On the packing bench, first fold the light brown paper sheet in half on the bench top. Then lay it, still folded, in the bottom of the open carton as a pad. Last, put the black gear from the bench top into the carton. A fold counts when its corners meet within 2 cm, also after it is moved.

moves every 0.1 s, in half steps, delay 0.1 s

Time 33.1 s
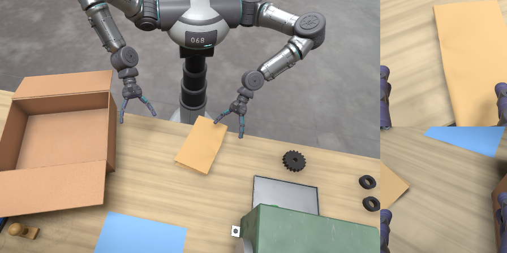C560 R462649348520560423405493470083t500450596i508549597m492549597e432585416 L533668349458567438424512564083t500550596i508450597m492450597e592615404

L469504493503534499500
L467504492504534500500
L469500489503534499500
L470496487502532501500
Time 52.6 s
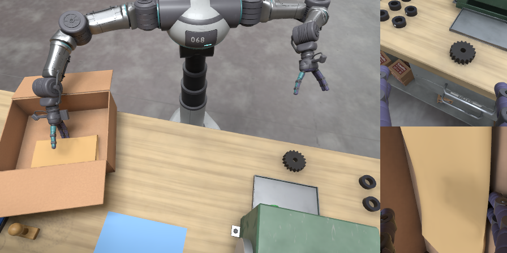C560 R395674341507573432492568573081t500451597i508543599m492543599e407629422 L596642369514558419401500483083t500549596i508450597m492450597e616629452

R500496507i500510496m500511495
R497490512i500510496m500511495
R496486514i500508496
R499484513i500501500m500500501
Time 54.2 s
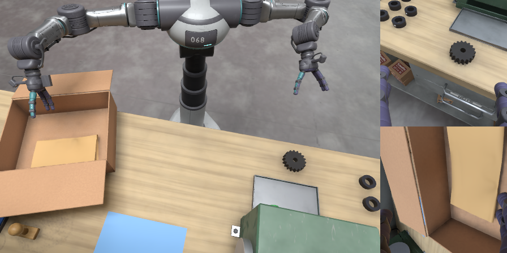C560 R395641349507573432492568573083t500450596i508549597m492549597e405625429 L596642369514558419401500483083t500549596i508450597m492450597e616629452

R500498500
hold
R502500501 L499500497
R512498500498496503500 L497508489
R525496497498490508500 L496518476503502499500
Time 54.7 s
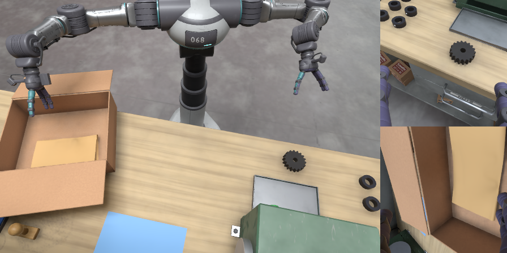C560 R395641349507573432492568573083t500450596i508549597m492549597e405626429 L596642369514558419401500483083t500549596i508450597m492450597e616628451

R541492494496482514500 L491532460
R555490491494476518500 L489544444504504500500
R562488490493474519500 L487554429504504500500
R563488491495474520500 L484558421504504500500
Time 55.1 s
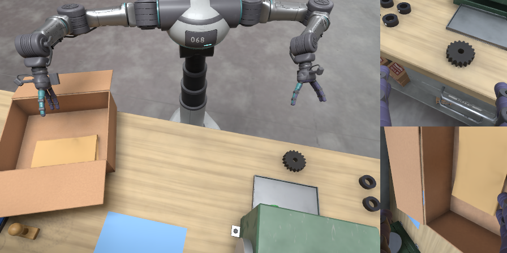C560 R403639347509572431478569569083t500450596i508549597m492549597e405626430 L594649361512559421401501485083t500549596i508450597m492450597e615627444

R563490491495474520500 L483562420506506501500
R563492491492472521500 L484562421506506501500e474512422
R565492492492472521500 L486556426504504500500
R562492493494474522500 L487550436504504500500
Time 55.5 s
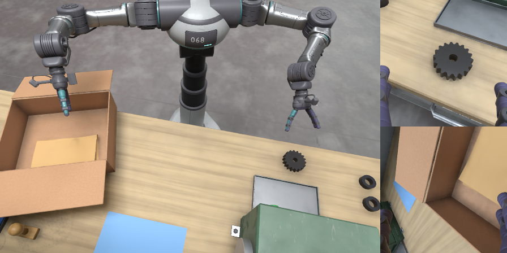C560 R416637345511570430454566559083t500450596i508549597m492549597e405625428 L591662344509563423401500489083t500549596i508450597m492450597e611627427

R562492493494474522500 L491536453
R562494493492472521500 L494524471
R562496493493472519500 L497510486
R562498493493474519500
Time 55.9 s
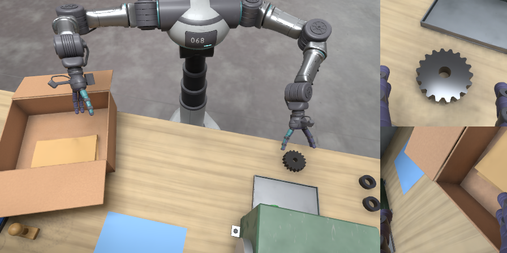C560 R432635344515568429431559542083t500450596i508549597m492549597e407622424 L588671333507564424400500491083t500549596i508450597m492450597e605630416

R562498493492474521500e509496473 L500500500
R562498493492474521500e512492472
R561500492492474521500e514486473
R560498494491474523500e515490472
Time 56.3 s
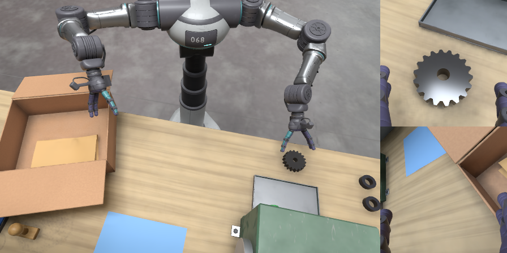C560 R444635342518567428418550527083t500450596i508549597m492549597e409621419 L588671333507564424400500491083t500549596i508450597m492450597e605630416

R561502495492474521500e516492470
R561504495492474521500e517488471
R560504494492474521500
R560504494492474521500
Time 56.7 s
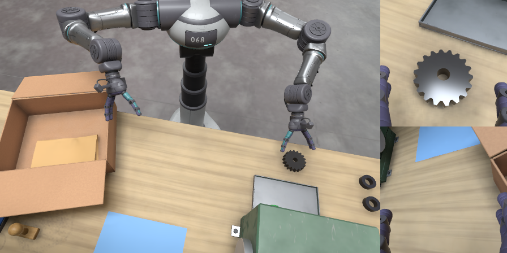C560 R457636341521566428408537507083t500450596i508549597m492549597e412618413 L588671333507564424400500491083t500549596i508450597m492450597e605630416

R561506495492474521500 L500498500
R561506495489474522500
R561506495489474522500
R560508494492474521500
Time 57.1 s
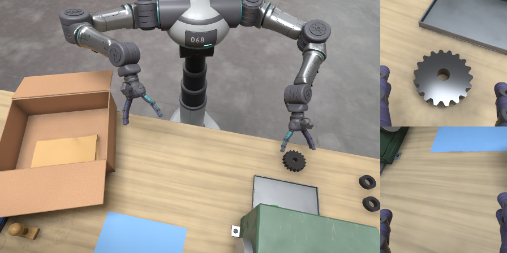C560 R471637339525565428403520484083t500450596i508549597m492549597e419614405 L588671333507564424400500491083t500549596i508450597m492450597e605630416

R559508495492474521500
R556508496490476520500
R544506496494480515500
R532504498494486510500
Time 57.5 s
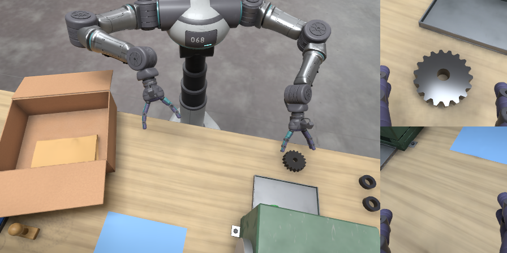C560 R482639338528564429405505468083t500450596i508549597m492549597e424613400 L588671333507564424400500491083t500549596i508450597m492450597e605630416

R517502499497494505500
hold
hold
hold
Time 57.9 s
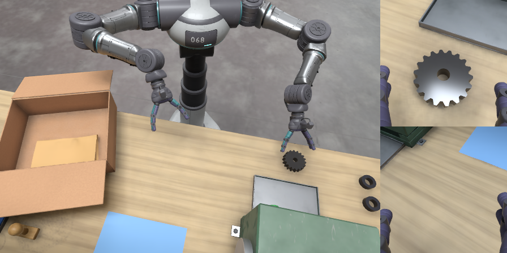C560 R487639338529564429408500462083t500450596i508549597m492549597e427612398 L588671333507564424400500491083t500549596i508450597m492450597e605630416

hold
L500508496
L501518491
L501524487
L502528485
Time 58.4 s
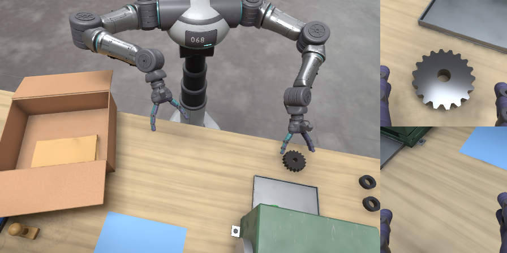C560 R487639338529564429408500462083t500450596i508549597m492549597e427612398 L588674331507564424400501491083t500549596i508450597m492450597e604631414

L502530485
L502530485
L501526487
L502522489
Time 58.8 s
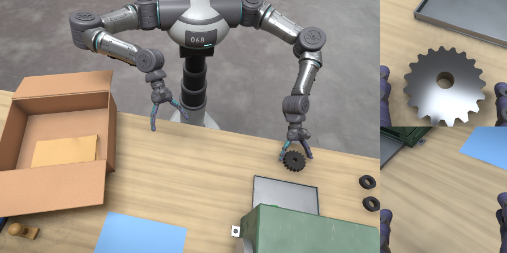C560 R487639338529564429408500462083t500450596i508549597m492549597e427612398 L589679328507564424400500491083t500549596i508450597m492450597e601633411

L501512494
hold
L499500502
hold
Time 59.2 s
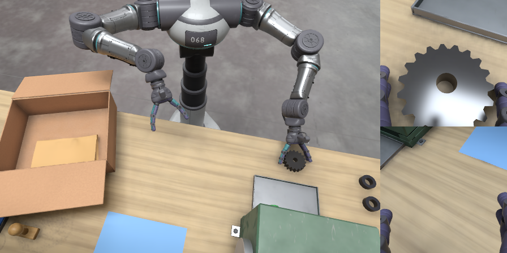C560 R487639338529564429408500462083t500450596i508549597m492549597e427612398 L589682327507564424400500491083t500549596i508450597m492450597e600635410

Lt500499500i500502500m500502500
Lt500495500i500506500m500506500
Lt500492500i500508499m500509500
Lt500490499i500510499m500512500
Lt500490499i500510499m500513500
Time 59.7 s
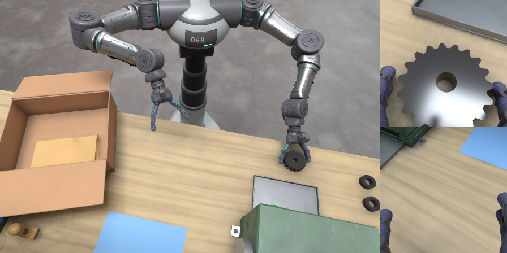C560 R487639338529564429408500462083t500450596i508549597m492549597e427612398 L589682327507564424400501491078t500545597i508457598m492453596e600634410

Lt500493500i500510500m500513501
Lt500504500i500501500m500509501
Lt500491502i500510501m500509502
Lt500476500i500519500m500517501
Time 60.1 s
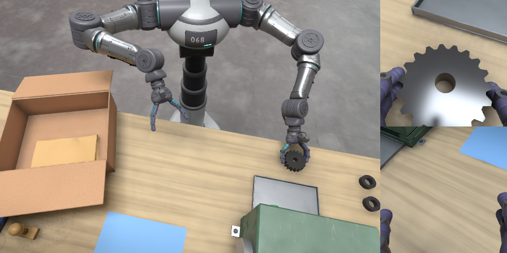C560 R487639338529564429408500462083t500450596i508549597m492549597e427612398 L589682327508564424400501491067t500541596i508463597m492462596e600634410

Lt500466496i500526497m500527498
R500500500 Lt500469496i500527497
Lt500468494i500531495m500529496
hold
hold
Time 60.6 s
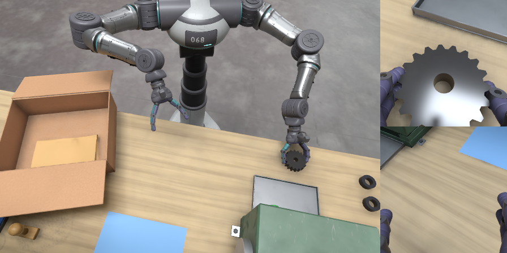C560 R487639338529564429408500462083t500450596i508549597m492549597e427612398 L589681327508564424400501491062t500537597i508464597m492463597e600634410

hold
L498490499
L498476499e503494502
L498454499e507486504
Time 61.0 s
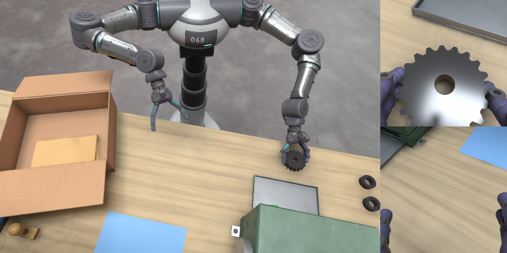C560 R487640338529564429407500462083t500450596i508549597m492549597e427612398 L589680327507565424400501491061t500536596i508465597m492464597e600634410

L499444502
L499448502
L500462500
L500478500
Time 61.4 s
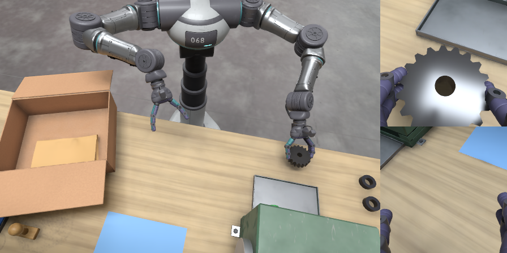C560 R487639338529564429408500462083t500450596i508549597m492549597e427612398 L589671327507565424400501491060t500536596i508465597m492465597e601630411

hold
hold
hold
L488496504500504500500
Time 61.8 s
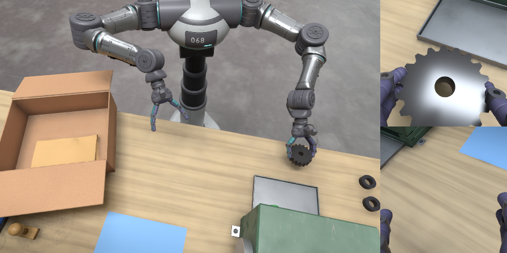C560 R487639338529564429408500462083t500450596i508549597m492549597e427612398 L589670327507564424400500491060t500536596i508465597m492464597e602629411

L473496510500508500500
L451498515500512500500
L432496520500516500500
L418496523500520500500
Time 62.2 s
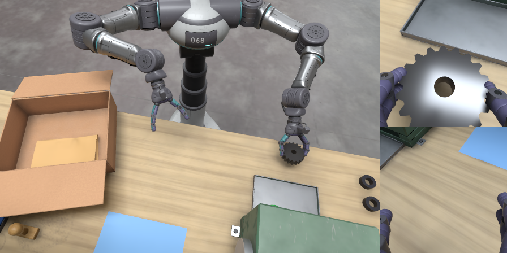C560 R487640338529564429408500462083t500450596i508549597m492549597e427612398 L579670329501565424400500499061t500537596i508465597m492465597e601629411

L413498525500522500500
L408500525500524500500e491504488
L406500525500524500500e487506483
L407498526500522500500e482504480
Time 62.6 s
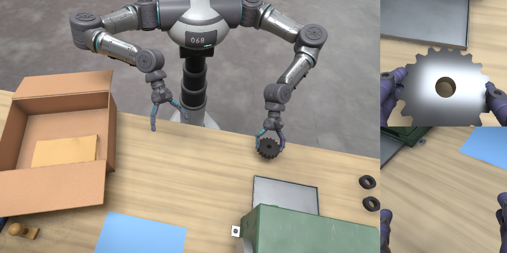C560 R487640338529564429407500462083t500450596i508549597m492549597e427612398 L562670333490565424401500514060t500537596i508466597m492465597e600629409

Re501500498 L407498526500522500500e478504478
L410500526502524501500
L410498526499524502500
L410500526500522500500i500528495m500527496
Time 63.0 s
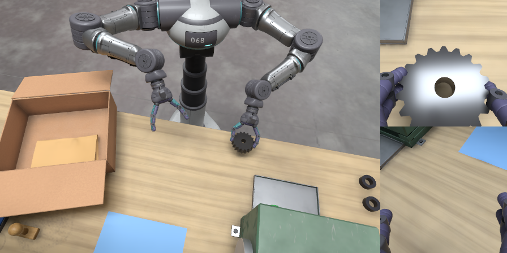C560 R487639338529564429407500462083t500450596i508549597m492549597e427612398 L540670339475565428405500533061t500538596i508465597m492464597e594630403

L411502524500522500500
L427514521500518500500
L446528517500514500500
L469534509
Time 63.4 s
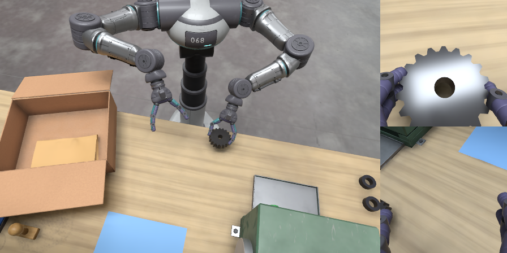C560 R487640338529564429407500462083t500450596i508549597m492549597e427612398 L525673343467565431410500544062t500538596i508465597m492464597e588631399

L488534504
L499532502500502500500
L501526503e498526503
L501514503e501516503
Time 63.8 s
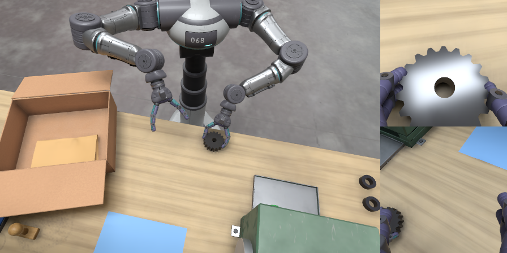C560 R487639338529564429408500462083t500450596i508549597m492549597e427612398 L522681344465565433411500547061t500537596i508465597m492464597e585637398

hold
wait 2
L499504502t500475498i500522498m500521498
Lt500491500i500508500m500507500
Lt500501500i500500501m500500501
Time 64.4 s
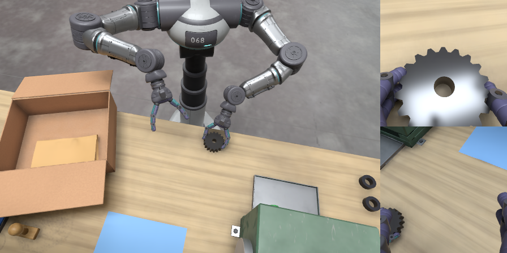C560 R487639338529564429408500462083t500450596i508549597m492549597e427612398 L523681344464565432411500546063t500537596i508464597m492463596e585638398

Li500500501m500500501
Lt500501500
Lt500501500i500501500m500500501
Lt500503500i500498500m500498500
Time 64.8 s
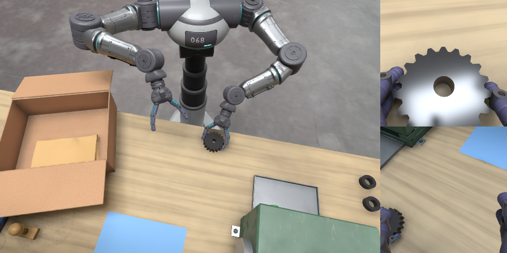C560 R487639338529564429407500462083t500450596i508549597m492549597e427612398 L522681344465565432411500547066t500539596i508462597m492462597e585638398

Lt500507500i500494500m500494500
Lt500508500i500490499m500489499
Lt500508500i500491499m500486498
Lm500488497
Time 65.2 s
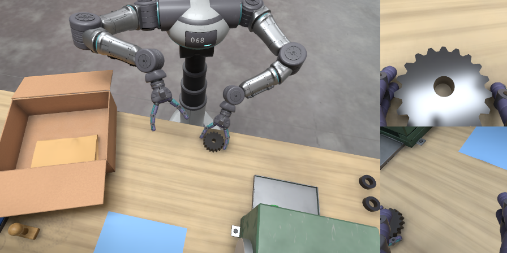C560 R487639338529564429407500462083t500450596i508549597m492549597e427612398 L522682344465565432412501547081t500547596i508455597m492454597e585638398

hold
Lm500501501
Lm500504502
hold
Lm500504501
hold
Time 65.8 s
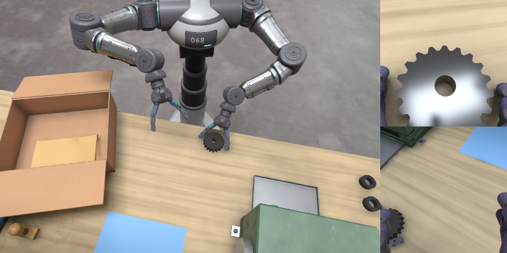C560 R487639338529564429408500462083t500450596i508549597m492549597e427612398 L523682344465565432411500546083t500551596i508451596m492450596e585638398

Lm500503501
Lm500503501
L500496500
L500484500
L500468500m500501501
L502450501500498500500m500499500
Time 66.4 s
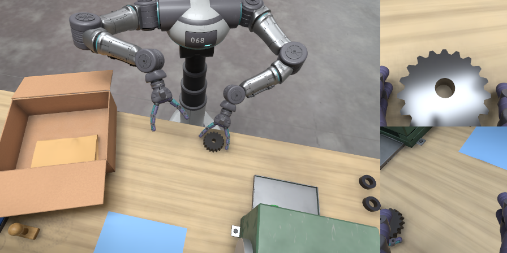C560 R487639338529564429408500462083t500450596i508549597m492549597e427612398 L523678344465565432411500546083t500551596i508451596m492452597e585636398

R502500501 L510436503
R510508503500496500500 L532434512499492502500
R519518507500494500500 L558440520497484501500
R534534513502490501500 L580452529497480501500e558480547
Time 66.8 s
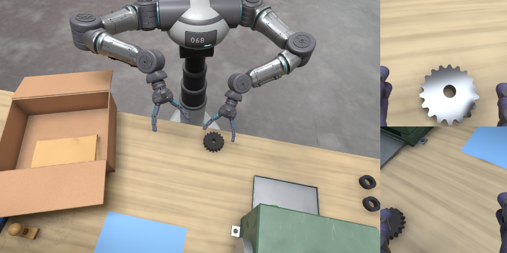C560 R489641338531564430408500460083t500450596i508549597m492549597e428613397 L529665346469564430409500541083t500551596i508451596m492451597e591628401

R546546516502486501500 L593460532497476501500e566492558
R559558519503482502500 L598464535497474501500e563492566
R567566521503480502500 L600466536496474500500
R570570523503480502500 L598470535496476500500
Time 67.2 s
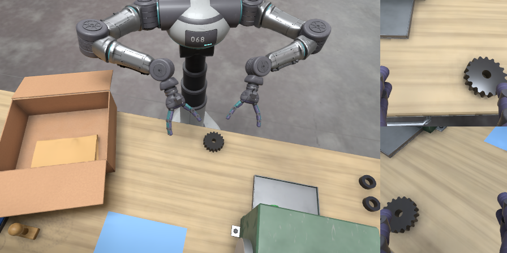C560 R499652342537566435413500451083t500450596i508549597m492549597e432615393 L547658352480562424403501526083t500551596i508451596m492451597e602626411

R569568525502480501500 L598468535497476501500
R563562524502482501500 L598466535497474501500
R554552518502484501500 L598466535497474501500
R539538512502488501500 L598466535496474500500
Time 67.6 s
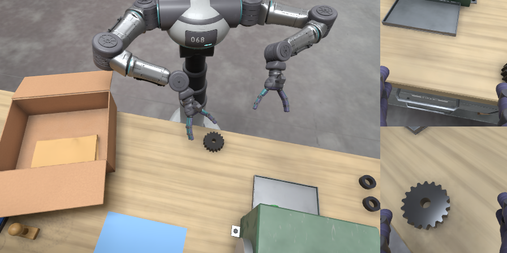C560 R513665347545567442421500439083t500450596i508549597m492549597e441622387 L568651360494560420400501507083t500551596i508451596m492451597e612625429

R525526508502492501500e519522492 L596466534496474500500
R513514505 L589470530497478501500
L580474527497480501500
L559478522498484499500
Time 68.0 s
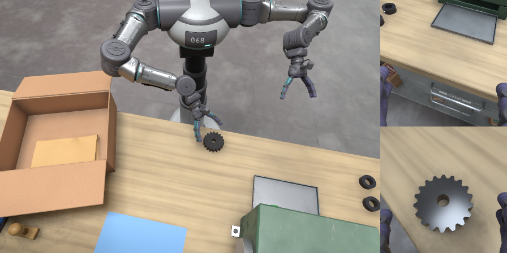C560 R518670348547568445424500435083t500450596i508549597m492549597e446626385 L590644367510558419401500488083t500551596i508451596m492451597e616628449

L538486514498490499500
L518494506500496500500
L506498501
hold
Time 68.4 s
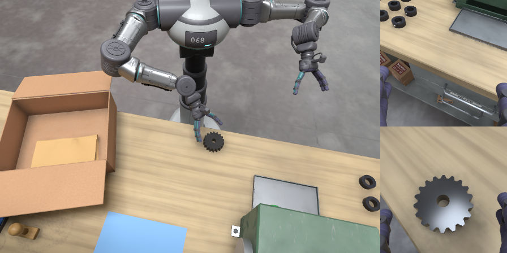C560 R518670348547568444424500435083t500450596i508549597m492549597e446626385 L596642369513558420401500484083t500551596i508451596m492451597e616629452

hold
R501508498
R505516496
R510524492
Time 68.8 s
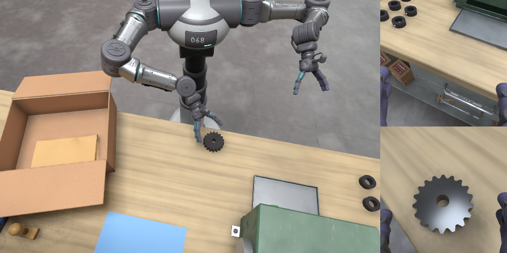C560 R518672348547568444424500435083t500450596i508549597m492549597e446627385 L596642369513558420401500484083t500551596i508451596m492451597e616629452

R512530491
R512532491500498500500
R510532492
R510526492
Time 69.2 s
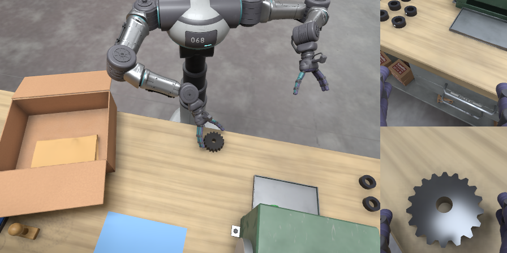C560 R521679346548568445424500435083t500450596i508549597m492549597e450631384 L596642369513558420401500484083t500551596i508451596m492451597e616629452

R509522493
hold
R500504500
hold
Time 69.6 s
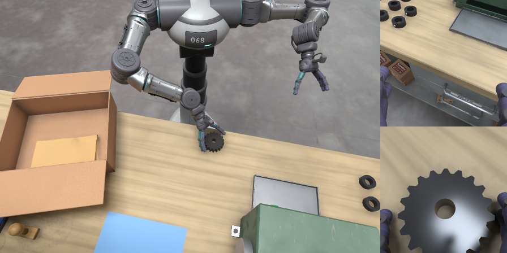C560 R522682345548568445424500434083t500450596i508549597m492550596e451633384 L596642369513558420401500484083t500551596i508451596m492451597e616629452

hold
Rt500502500i500498500m500497500
Rt500505500i500494500m500494500
Rt500508500i500491500m500490500
Rt500510500i500490500m500488501
Rt500510500i500490500m500486501
